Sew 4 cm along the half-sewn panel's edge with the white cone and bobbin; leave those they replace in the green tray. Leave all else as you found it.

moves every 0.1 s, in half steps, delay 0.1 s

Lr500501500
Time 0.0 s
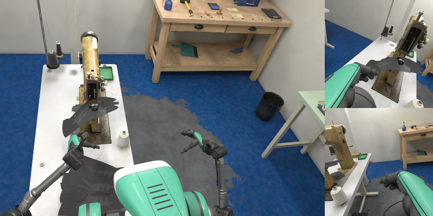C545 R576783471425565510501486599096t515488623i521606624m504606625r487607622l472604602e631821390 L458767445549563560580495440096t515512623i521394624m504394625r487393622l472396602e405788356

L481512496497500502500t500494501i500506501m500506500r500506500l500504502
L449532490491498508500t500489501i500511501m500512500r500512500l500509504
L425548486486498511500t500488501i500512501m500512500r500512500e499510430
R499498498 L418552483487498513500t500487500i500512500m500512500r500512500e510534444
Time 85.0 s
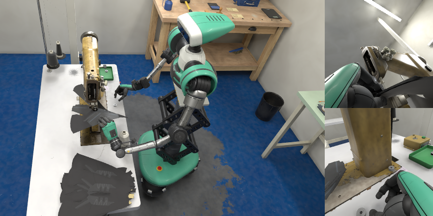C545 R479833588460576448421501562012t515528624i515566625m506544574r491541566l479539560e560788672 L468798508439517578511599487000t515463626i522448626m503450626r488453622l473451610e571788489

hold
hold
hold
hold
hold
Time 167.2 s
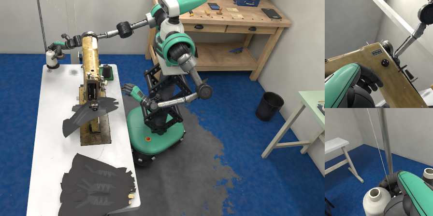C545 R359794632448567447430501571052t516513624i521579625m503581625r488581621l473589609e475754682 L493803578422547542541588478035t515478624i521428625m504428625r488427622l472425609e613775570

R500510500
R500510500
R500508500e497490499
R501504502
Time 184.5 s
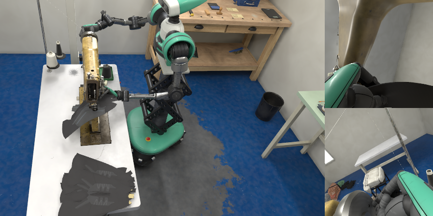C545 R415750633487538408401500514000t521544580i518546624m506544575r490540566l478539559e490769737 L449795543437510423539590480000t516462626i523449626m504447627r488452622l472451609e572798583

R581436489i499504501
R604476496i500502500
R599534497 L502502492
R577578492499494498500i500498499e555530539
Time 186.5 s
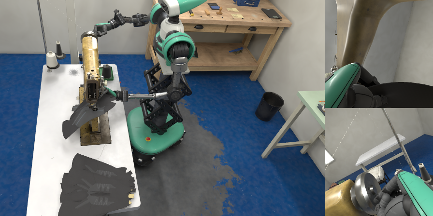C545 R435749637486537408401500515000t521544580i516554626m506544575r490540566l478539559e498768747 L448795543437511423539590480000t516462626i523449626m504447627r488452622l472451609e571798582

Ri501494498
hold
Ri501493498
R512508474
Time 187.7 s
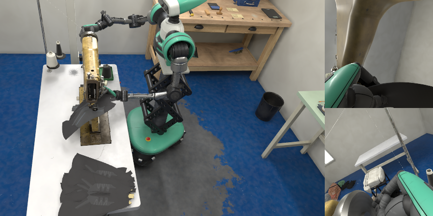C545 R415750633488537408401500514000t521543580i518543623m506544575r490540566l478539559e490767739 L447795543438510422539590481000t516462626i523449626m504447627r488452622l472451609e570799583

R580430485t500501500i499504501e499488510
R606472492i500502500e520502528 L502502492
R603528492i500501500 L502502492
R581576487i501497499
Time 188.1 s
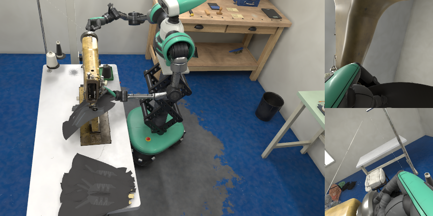C545 R428739636486537408401500515000t521544580i516553626m506544575r490540566l478539559e489763742 L447795543438510422539590480000t516462626i523449626m504447627r488452622l472451609e570798582

R533602474i501496499 L499502491
R484604463
R440572450e488520465
R416532444i501497499 L497506488
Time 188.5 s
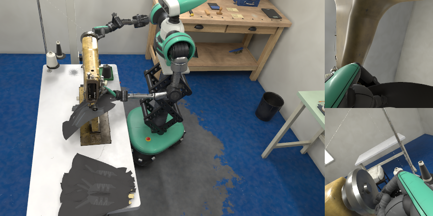C545 R430757636486537408401500515000t521544580i516553626m506544575r490540566l478539559e498769747 L447795543438510422539590480000t516462626i523449626m504447627r488452622l472451609e570799582

R422476447i501495498 L498504489
R445436454
R491408463i500501500
R535404473i500501500e472468489 L498504489
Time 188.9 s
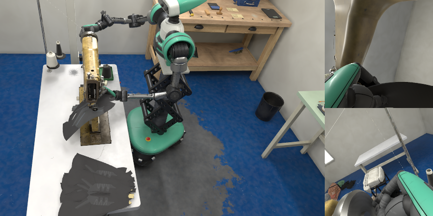C545 R415750633487537408401501514000t521544580i518545623m506544575r490540566l478539559e489766739 L447795543438510422539590480000t516462626i523449626m504447627r488452622l472451609e570799582

R579432486i500502500
R606472492i500502500
R603530492i500501500
R582576488 L502500492
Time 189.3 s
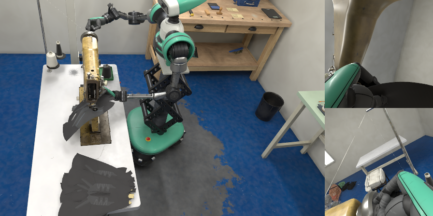C545 R428739636486537408401500515000t521544580i516554626m506544575r490540566l478539559e489762743 L446795542438510422539590480000t516462626i523449626m504447627r488452622l472451609e569798582

R535602476e540534515
R486604462i501497499e521532492
R440572450i501497499e487522464
R417532446 L498506489
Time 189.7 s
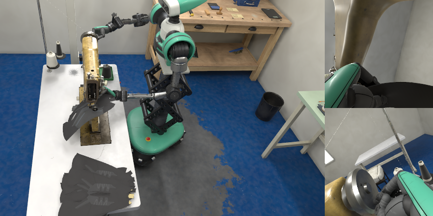C545 R430757636486537408401500515000t521544580i517552626m506544575r490540566l478539559e498768748 L446794543438510422539590480000t516462626i523449626m504447627r488452622l472451609e569799582

R425478448 L498506489
R446434451
R488408462i500502500 L498502489
R533404474e472468489
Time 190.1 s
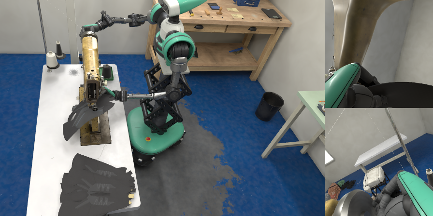C545 R415750633487537408401500514000t521544580i518545623m506544575r490540566l478539559e489765740 L446795543438510422539590480000t516462626i523449626m504447627r488452622l472451609e569799582

R578434484i499503501e497482514 L499502491503498501500
R606470492i499504501e519498530 L502502492
R603528492i500502500e538518535 L502502492
R582574488i500498499
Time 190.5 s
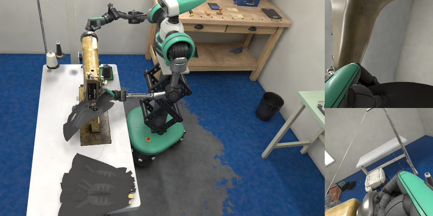C545 R428740635486537408401500515000t521544580i516557627m506544575r490540566l478539559e489761743 L445795542439510422539590481000t516462626i523449626m504447627r488452622l472451609e568799583

R534602479i501494498
R486606466i501493498 L498504489
R440572453i501495498
R418532448i501495498e461504449
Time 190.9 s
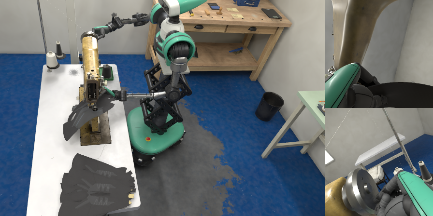C545 R430757636486537408401500515000t521544580i516555626m506544575r490540566l478539559e497767748 L445795542438510422539590481000t516462626i523449626m504447627r488452622l472451609e568799583

R423476449i501495498e444482448 L499504491
R444436452e441470452
R488408462i500501500e455468469 L498504489
R536404475i499504501e475470490 Le500498486
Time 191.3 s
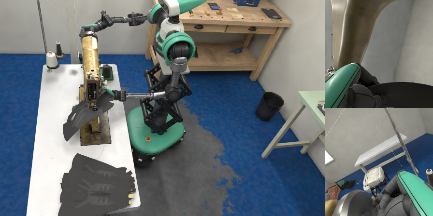C545 R415750633487537408401500514000t521544580i518545623m506544575r490540566l478539559e489764741 L445795543438510422539590481000t516462626i523449626m504447627r488452622l472451609e568799583

R580432485i500502500e500486512
R606472492i500503500e521500529 L501502490
R603528492 L502502492
R585570489 L502502492500500500500
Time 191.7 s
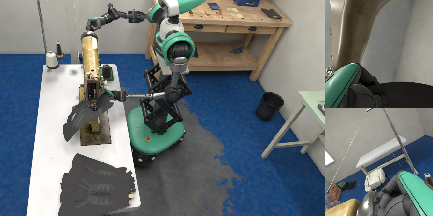C545 R428739636486537408401500515000t521544580i516555626m506544575r490540566l478539559e488760744 L444795542439510422539590481000t516462626i523449626m504447627r488452622l472451609e567798581

R554568480
Ri501496498
hold
hold
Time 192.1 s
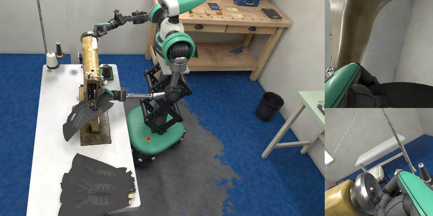C545 R435749637486537408401500515000t521544580i516554626m506544575r490540566l478539559e496763750 L444795542439510422539590481000t516462626i523449626m504447627r488452622l472451609e567799581

R515502472i501494498
Ri501493498
R507518470
R487554464i501492497
R459574457i501492497 L499504491
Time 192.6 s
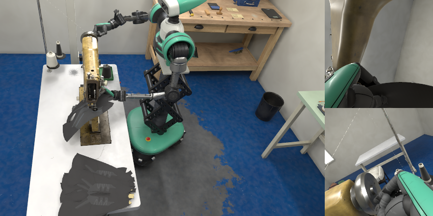C545 R435749637486537408401500515000t521544580i516553626m506544575r490540566l478539559e496763750 L444795542439510422539590481000t516462626i523449626m504447627r488452622l472451609e567799581

R429556448i501495498e474518455
R418510445e452496445
R429460448i500498499
R462424455i500499499
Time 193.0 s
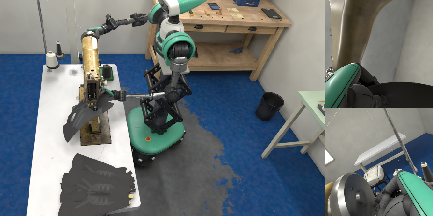C545 R421758635487537408401500514000t521544580i518544623m506544575r490540566l478539559e493765744 L444795542439510422539590481000t516462626i523449626m504447627r488452622l472451609e567799581

R508404467 L498504489
R553414479i500501500
R591444488i500502500e506488520
R608492491i500502500e526502533 L502500492
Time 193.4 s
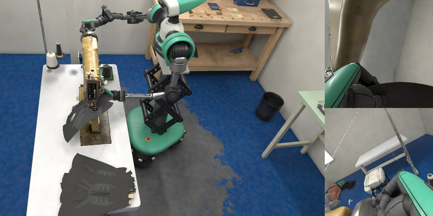C545 R418742634487538408401501514000t521543580i518545624m506544575r490540566l478539559e486760742 L444795542439510422539590481000t516462626i523449626m504447627r488452622l472451609e567799581

R600548489i500502500e542520537
R567588482i500501500
R514606470 L500504488
R465592456 L497506488
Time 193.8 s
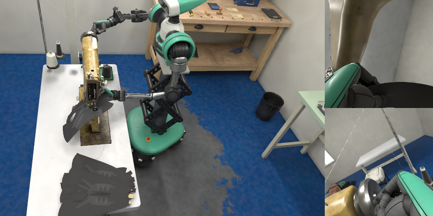C545 R434747637486537408401500515000t521544580i517549625m506544575r490540566l478539559e494761750 L444794542439510422539590481000t516462626i523449626m504447627r488452622l472451609e566799581

R427558447
R416510444i500502500e453500444 L496504490
R430458449e443476446
R462422455e447466457
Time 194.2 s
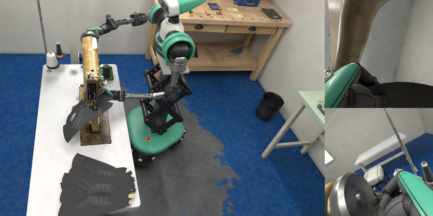C545 R421758634487537408401500514000t521544580i517548624m506544575r490540566l478539559e492765745 L443795542439510422539590481000t516462626i523449626m504447627r488453622l472451609e566799581

R508404467 L500504488
R553414479 L498504489
R590446489i499505501
R606494495 L502502492
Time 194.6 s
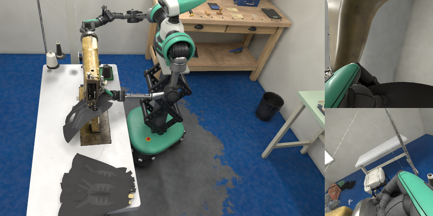C545 R418742633487538408401501514000t521544580i517552626m506544575r490540566l478539559e486758742 L443795542439510422539590481000t516462626i523449626m504447627r488452622l472451609e566798581

R597548493i500500499e542518540 L502502492
R565584487i501496499
R515604474i501494498
R467594462i501493498
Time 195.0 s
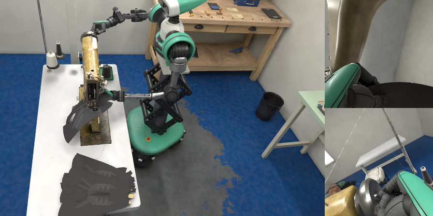C545 R434747637486537408401499515000t521544580i515559627m506544575r490540566l478539559e494760750 L443795542439510422539590481000t516462626i523449626m504447627r488452622l472451609e565798581

R428560453i501493498 L496504490
R419512449i501493498e455498448
R429458450i501492497e442476449
R461422456e448466459
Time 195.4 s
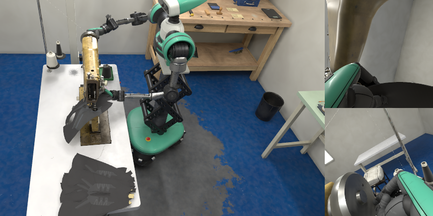C545 R421758634487537408401500514000t521544580i517548625m506544575r490540566l478539559e492764745 L442795542439510422539590481000t516462626i523449626m504447627r488452622l472451609e565798581

R508402467e466468479 L498504489
R556410479i500499499e487474501 L498502489501498502500
R594446488i500500499e508488521
R609494493i500501500
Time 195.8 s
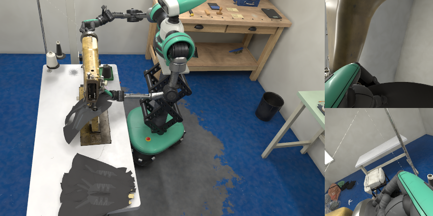C545 R418742634487538408401501514000t521544580i517547624m506544575r490540566l478539559e486757743 L442795541439510421539590481000t516462626i523449626m504447627r488453622l472451609e565798581

R598550491
R565588483 L502502492
R514606470i500499499 L498504489
R465594456i500501500e501536476
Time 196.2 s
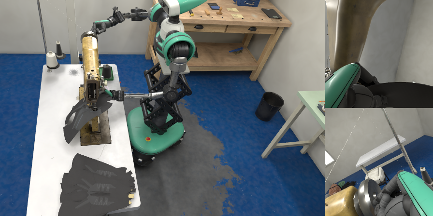C545 R434747637486537408401500515000t521544580i517549625m506544575r490540566l478539559e494759751 L442795542439510421539590481000t516462626i523449626m504447627r488453622l472451609e564798582

R428558446e473520453 L497504488502500499500
R418508445i500502500 L498504489
R432458448
R462422455
